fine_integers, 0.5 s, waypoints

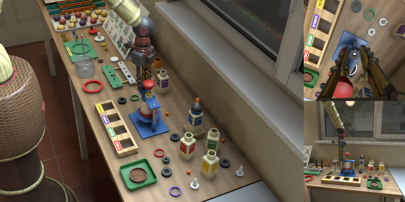R 644 -7 1034, 0 0 -100, 70 71 0, 33. Base. Camera 516 -1274 2001, 10 76 -64, 99 -12 1
64356,-676,103387,-11947,-29046,40,3262,0,0,0

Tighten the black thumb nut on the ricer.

64391,-656,103334,-4266,-31086,52,1862,19,8,0
